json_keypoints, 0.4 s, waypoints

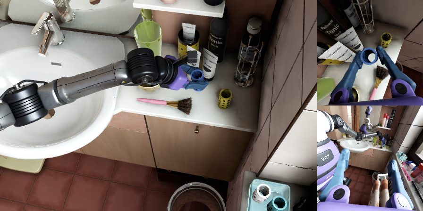R 483 -96 321, -29 95 -8, 95 28 -12, 100. L 503 800 103, 54 48 -69, 69 -72 4, 33. Camera 634 292 910, -22 42 -88, 93 36 -7
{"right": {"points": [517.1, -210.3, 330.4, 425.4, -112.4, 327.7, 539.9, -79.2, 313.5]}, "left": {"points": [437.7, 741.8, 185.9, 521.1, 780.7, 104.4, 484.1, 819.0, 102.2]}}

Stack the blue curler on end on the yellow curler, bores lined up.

{"right": {"points": [517.2, -210.5, 329.9, 425.5, -112.6, 327.3, 540.0, -79.3, 313.0]}, "left": {"points": [502.9, 752.4, 207.2, 584.8, 772.9, 118.3, 558.5, 815.1, 117.8]}}
